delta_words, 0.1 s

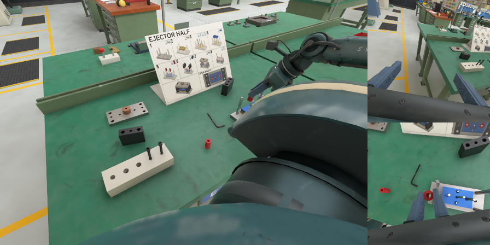R 248 341 492, -45 84 29, 55 1 83, 18. L -450 234 -187, -19 32 93, 98 0 20, 110. Base. Head -46 45. Camera 498, 0 71 71, 100 0 0

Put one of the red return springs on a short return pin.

R right 31 up 9 away 28 cw 9 close 9 L right 0 B500500500
